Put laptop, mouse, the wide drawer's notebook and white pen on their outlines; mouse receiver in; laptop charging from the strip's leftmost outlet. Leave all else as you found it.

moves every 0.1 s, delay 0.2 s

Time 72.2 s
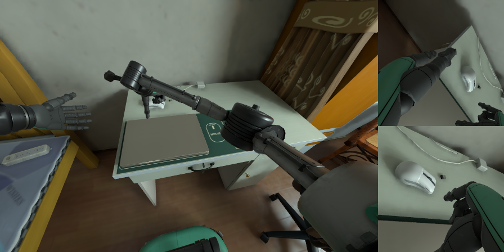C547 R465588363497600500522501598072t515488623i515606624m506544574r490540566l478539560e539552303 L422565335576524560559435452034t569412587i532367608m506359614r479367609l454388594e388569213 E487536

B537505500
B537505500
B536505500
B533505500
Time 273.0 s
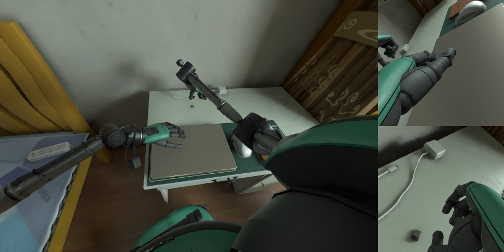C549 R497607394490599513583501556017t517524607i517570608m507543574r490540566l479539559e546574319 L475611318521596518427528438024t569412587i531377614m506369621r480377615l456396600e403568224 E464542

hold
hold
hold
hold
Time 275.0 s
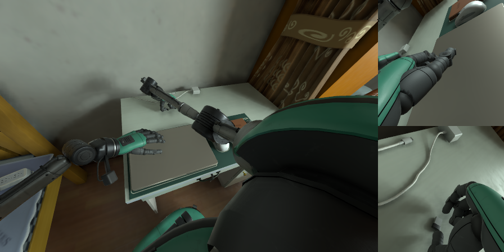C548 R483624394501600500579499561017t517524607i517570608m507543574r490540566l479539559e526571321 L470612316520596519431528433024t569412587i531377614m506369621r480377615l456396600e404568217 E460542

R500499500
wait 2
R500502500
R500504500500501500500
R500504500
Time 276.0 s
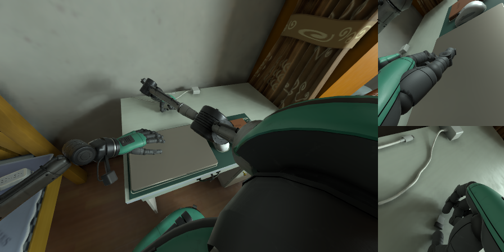C548 R483626394501600500580499561017t517524607i517570608m507543574r490540566l479539559e525571320 L470612316520596519431528433024t569412587i531377614m506369621r480377615l456396600e404568217 E460542

R500500500
Rt500499500
hold
hold
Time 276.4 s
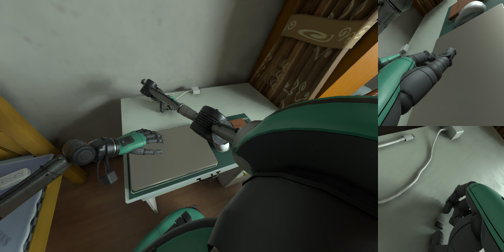C548 R483627394501600500580499561018t517524606i517570607m507543574r490540566l479539559e525571320 L470612316520596519431528433024t569412587i531377614m506369621r480377615l456396600e404568218 E460542

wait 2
Rt500502500i500499500
R500500499t500505500i500495500
hold
Ri501495500
Rt501502500i501496500
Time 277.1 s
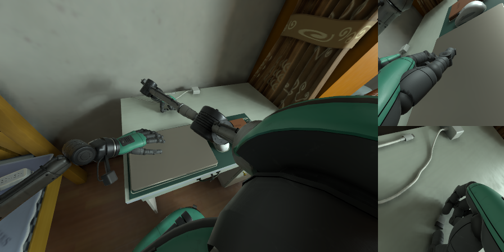C548 R483627394501600500580499561013t517527606i517566607m507543574r490540566l479539559e525571320 L470612316520596519431528433024t569412587i531377614m506369621r480377615l456396600e404568217 E460542

R500501500i501496500
Rt500502500i500496500
Rt500503500i500496500
Rt500504500i500496500
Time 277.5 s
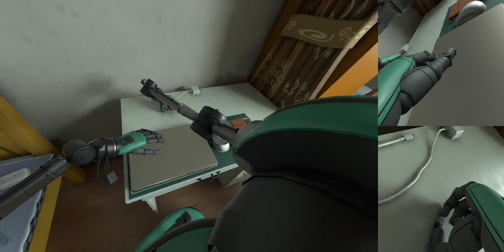C548 R483627394500600500580499561008t517529606i518562607m507543574r490540566l479539559e525571320 L470612316520596519431528433024t569412587i531377614m506369621r480377615l456396600e404568218 E460542

Rt500501500i500499500
Rt501502498i501497498m500500497r500500497l500501498
Rl501500497
Rt501504499i501496499m500500497r500500497l501500497
Rt500504499m500500497r500500497l501500498
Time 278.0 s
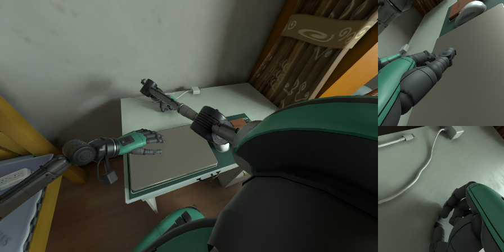C548 R483627394500600500580499561006t518531606i518561607m507543572r490540564l479539558e525571320 L470612316520596519431528433024t569412587i531377614m506369621r480377615l456396600e404568218 E460542

Rm500500497l500500498
Rm500500497r500500497l500500498
R500498500
R500495500m500500497r500501498l500501498
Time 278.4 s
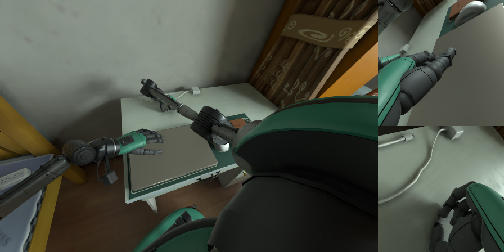C548 R482627394500600500580499561006t518531606i519561608m507543568r490540561l479539555e525571320 L470612316520596519431528433024t569412587i531377614m506369621r480377615l456396600e404568218 E460542

R500495500500492500500
R501498500500482500500i500496499m500501498r500501499
R501500500499471500500t500502499i500497499r500501499l500501499
R501499501499462500500t499499501i499501501m500500505r500500504l501500503
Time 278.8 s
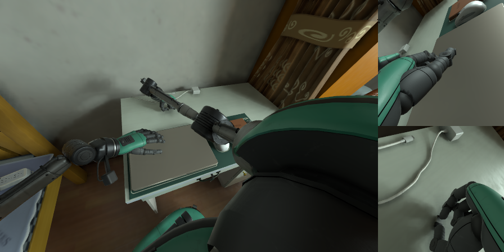C548 R483625394501600500575499566001t518534605i519557607m507543565r490541559l478540553e529573320 L470612316520596519431528433024t569412587i531377614m506369621r480377615l456396600e404568217 E460542

R500499500500470500500t500503502i500497502m500500510r500499508l501499507
R500499500500486501500
R499500500500497501500t500504500i500496500
Rt500503500i501497500l500500501
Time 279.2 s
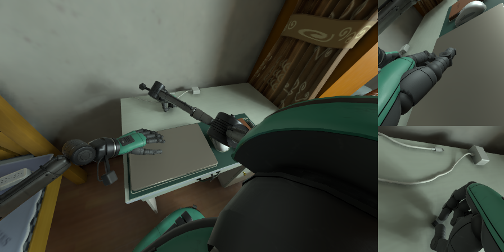C548 R482625394501600500541500591000t518536606i519555608m507543572r490540564l479539557e541576320 L469612316520596519431528433024t569412587i531377614m506369621r480377615l456396600e403568217 E460542

R500500500500500500500t500504500
Ri500498500
R500501500t500504500i500500499
R500503500t500501499i500496498m500500499r500500499
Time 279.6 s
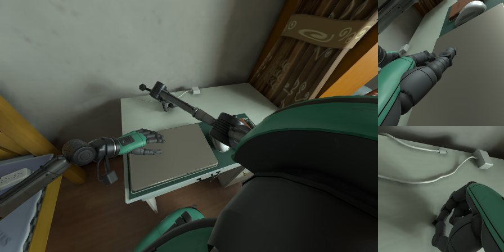C548 R483625394500600500540500592000t518540607i520552608m507544575r490540566l479539560e542576320 L470612316520596519431528433024t569412587i531377614m506369621r480377615l456396600e404568218 E460542

R500505500t501503498i501495497m500500497r500500497l500500497
R500500500
Rm500500497r500500497
Rm500500497r500500497l501501498
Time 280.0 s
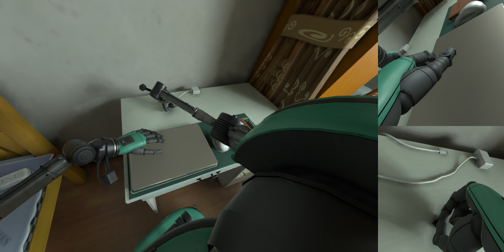C548 R482625395500600500540500592000t517540606i519552608m507544573r490540564l479539558e541576320 L470612316520596520431528433024t569412587i531377614m506369621r480377615l456396600e404568218 E460542

Rt500503498m500500497r500500497l501501498
Rm500500497r500500497l501501498
Rm500500497r500500497l500500498
Rm500500497r500501498l500500498
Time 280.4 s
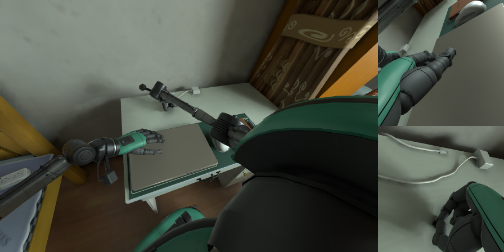C548 R483625394500600500540500592000t518540606i519551608m507544569r490540561l479540555e541576320 L470612316520596519431528433024t569412587i531377614m506369621r480377615l456396600e404568218 E460542

Rt500502499i500498499m500500497l500501498
R500498500t500500499i500500499m500500499l500501500
R500496500t500494501i499507500m500500502r500500502l500500502
R500495500t500487501i498516500m499501505r500499506l500499503
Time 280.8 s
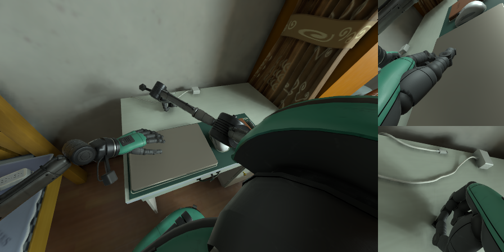C548 R482625394500600500540500592000t517540606i519551608m507544565r490541559l479541553e541576320 L470612316520596519431528433024t569412587i531377614m506369621r480377615l456396600e404568217 E460542

Rt500485501i498518501m499500504l501497504
hold
Ri499505500m500499505r500500502l500499503
hold
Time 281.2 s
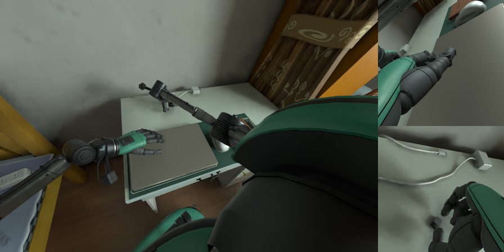C548 R482624394500600500540500592016t517525607i517569608m506544570r491540564l479538557e542576320 L470612316520596519431528433024t569412587i531377614m506369621r480377615l456396600e404568217 E460542

Rr500501501
Rl500501501
Rt499500500
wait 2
R501501499500506500500
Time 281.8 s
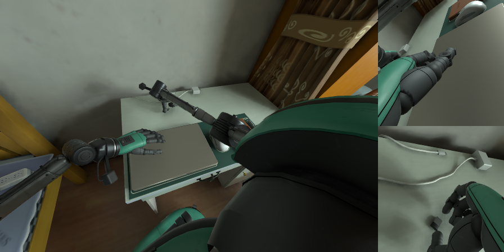C548 R482624394500600500540500592018t517524607i517570608m506544574r491541566l479539559e542576320 L470612316520596519431528433024t569412587i531377614m506369621r480377615l456396600e404568217 E460542

R501502499500513500500
R500503500500516500500
R499503500500515500500
R499502499500509500500
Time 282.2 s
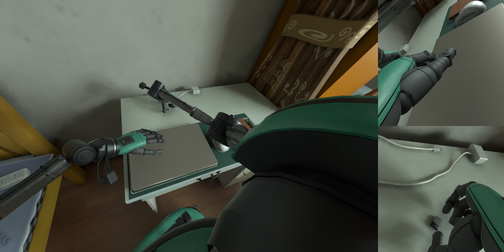C548 R483625394500600500553500585018t517524607i517570608m506544574r491541566l479539559e537575320 L470612316520596519431528433024t569412587i531377614m506369621r480377615l456396600e404568217 E460542

hold
R501500499500501500500
hold
hold
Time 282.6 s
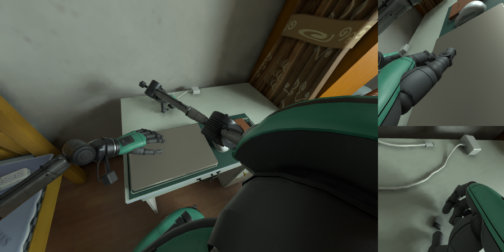C548 R483625394500600500560500580018t517524607i517570608m506544574r491541566l479539559e534575320 L470612316520596519431528433024t569412587i531377614m506369621r480377615l456396600e404568217 E460542

hold
R500501500
R500503500
R500504500
R500504500
R500504500
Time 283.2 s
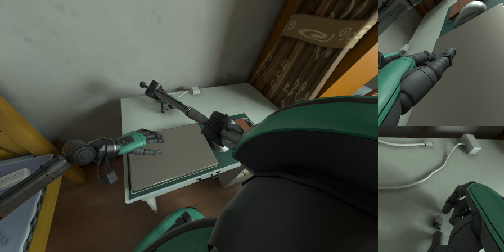C548 R483626394500600500560500580018t517524607i517570608m506544574r491541566l479539559e534575319 L470612316520596519431528433024t569412587i531377614m506369621r480377615l456396600e404568217 E460542

R500499500
hold
hold
hold
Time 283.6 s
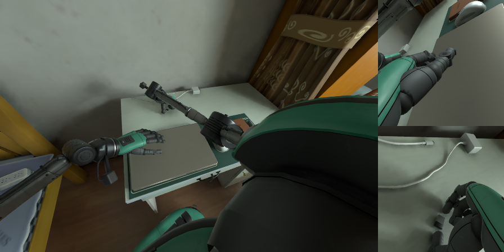C548 R482626394500600500560500580018t517524607i517570608m506544574r491541566l479539559e534575320 L470612316520596519431528433024t569412587i531377614m506369621r480377615l456396600e404568218 E460542

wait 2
R500500500t501504500i501497500
Rt501505500i501495500
hold
Ri500495500
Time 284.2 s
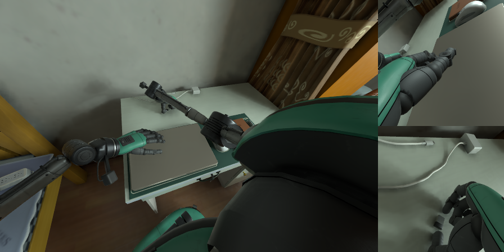C548 R483626394500600500560500580016t517526607i517569608m506544574r491541566l479539559e534575319 L470612316520596519431528433024t569412587i531377614m506369621r480377615l456396600e404568217 E460542

Ri500495500
Rt500501500i500495500
Rt500503500i501495500
Rt500504500i501495500
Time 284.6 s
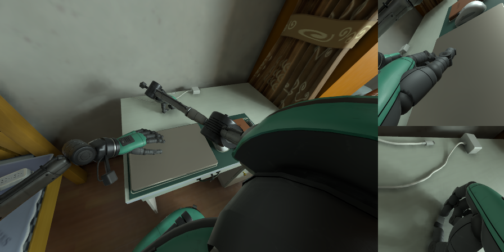C548 R483627394500600500560500580009t518529607i518562608m506544574r491541566l479539559e534575319 L470612316520596519431528433024t569412587i531377614m506369621r480377615l456396600e404568217 E460542

Rt500500499i500499499
R500501500t500502498i500498498m500500497r499500498l500500498
Rr499500497l501500497
R500501500t501504499i501497499m500500497
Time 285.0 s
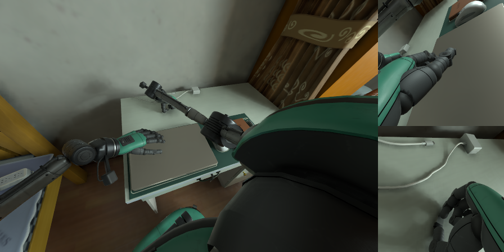C548 R483626394500600500560500580007t517530607i518560608m506544574r491541566l479539559e534575320 L470612316520596519431528433024t569412587i531377614m506369621r480377615l456396600e404568218 E460542

Rm500500497r500500497l501501498
Rt500502499m500500497r500500497l500500498
Ri500496499m500500497l500500498
hold
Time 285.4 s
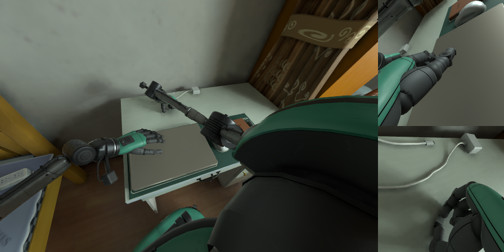C548 R482627394500600500560500580006t518531607i519561607m506544570r490540562l479540556e534575320 L470612316520596519431528433024t569412587i531377614m506369621r480377615l456396600e404568218 E460542

Rm500500498r500501498l500501499
hold
hold
R501502500500498500500
R501502500500491500500
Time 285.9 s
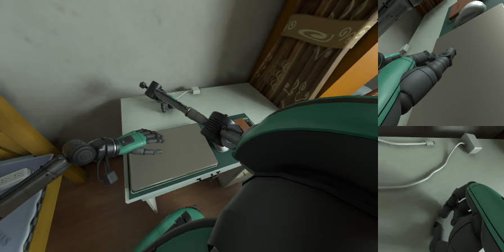C548 R482626394500600500560500580006t518531607i518561608m506544567r490541559l478540554e534575320 L470612316520596519431528433024t569412587i531377614m506369621r480377615l456396600e404568218 E460542

R501501500500483500500
R500501500500475500500
R500502500500468500500
R500502500500463500500
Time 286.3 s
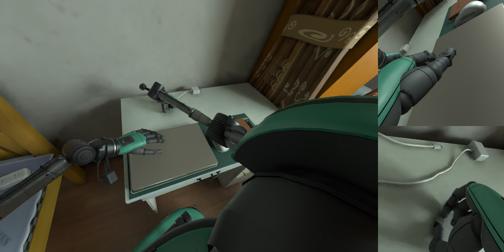C548 R483626394500600500542500591006t518531607i518561608m506544567r490541559l478540554e541577319 L470612316520596519431528433024t569412587i531377614m506369621r480377615l456396600e404568218 E460542

R501502499500460500500
R501501499500458501500
R501501500499457501500
R500502500499458500500
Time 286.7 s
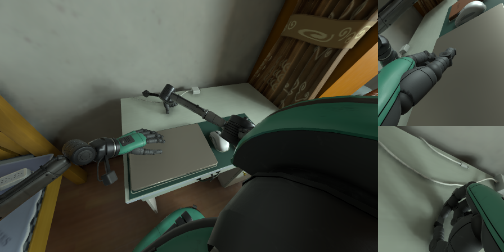C548 R483627394500600500481500598006t518531607i518561608m506544567r490541559l478540554e555576319 L470612316520596519431528433024t569412587i531377614m506369621r480377615l456396600e404568218 E460542

R500502500500458500500
R501501499500458501500
R502501500500458501500
R501501501500458501500
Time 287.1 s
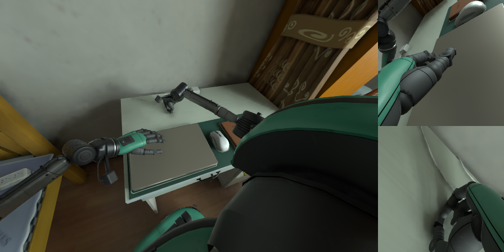C548 R482627394500600500434500576006t518531607i518561608m506544567r490541559l478540554e563571322 L470612316520596520431528433024t569412587i531377614m506369621r480377615l456396600e404568218 E460542

R500502501500459501500
R500501500500461501500
R500501499500465500500
R500502499500471500500
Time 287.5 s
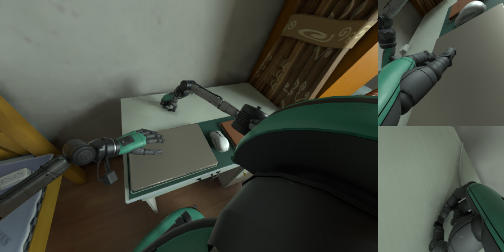C548 R483627394500600500404500528006t518531607i518561608m506544567r490541559l478540554e557568325 L470612316520596519431528433024t569412587i531377614m506369621r480377615l456396600e403568218 E460542

R500501499500479500500
R500501499500488500500
hold
hold
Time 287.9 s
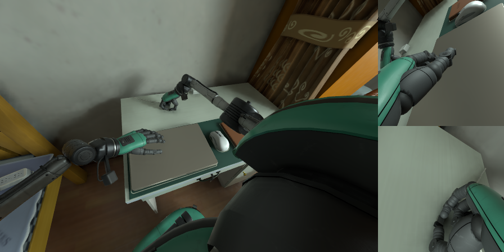C548 R482627394499600500400499497006t518531607i518561608m506544567r490541559l478540554e548565328 L470612316520596519431528433024t569412587i531377614m506369621r480377615l456396600e404568218 E460542

hold
Rt500501499i500498499
R501501500t500499500i500500501
Ri500501500
R502499500t500498500i500502500
R505495500t500497500i500503500
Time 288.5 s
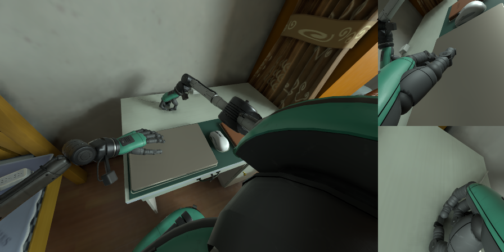C548 R483627394499600500400499496008t518530607i518562608m506544567r490541559l478540554e548565328 L470612316520596519431528433024t569412587i531377614m506369621r480377615l456396600e404568218 E460542

R508491500500502500500t500496500i500504500
R506492500500512500500i499504500m500500503r500500502l500500502
R503497500499524500500i499503500m500500505l501498503
R501500499499536500500t499500500m500500506
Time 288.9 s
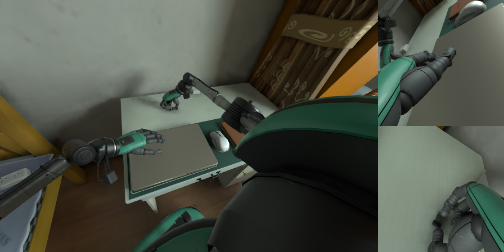C548 R485624394500600500400500503013t518526607i518566608m506544567r490541559l478540554e553565327 L470612316520596519431528433024t569412587i531377614m506369621r480377615l456396600e404568217 E460542

R499500499500545500500r500500502l501499503e525520481
R499499499500550501500r500500502e512529476
R499499500500552501500m500500501r500500502
R500499500500552500500m500500501r500500502l500500502
